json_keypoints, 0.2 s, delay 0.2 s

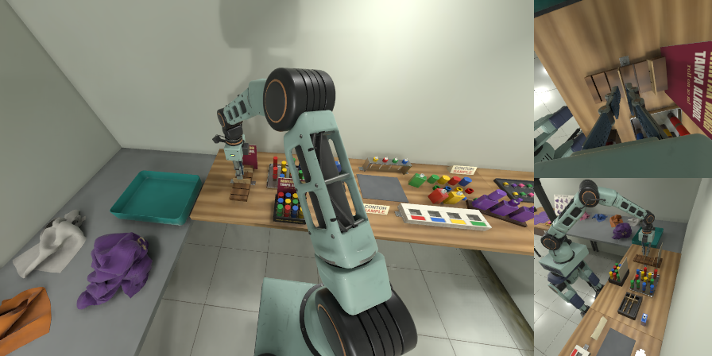R 520 325 85, 0 0 -100, 100 0 0, 15. Base. Camera -3 144 680, 65 7 -76, 11 -99 0
{"arm": {"points": [519.3, 325.8, 205.3, 502.1, 325.4, 85.3, 537.1, 325.6, 85.4]}, "base": [0.0, 0.0, 0.000]}

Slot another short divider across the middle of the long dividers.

{"arm": {"points": [519.3, 324.8, 181.1, 502.1, 324.5, 61.1, 537.1, 324.6, 61.1]}}
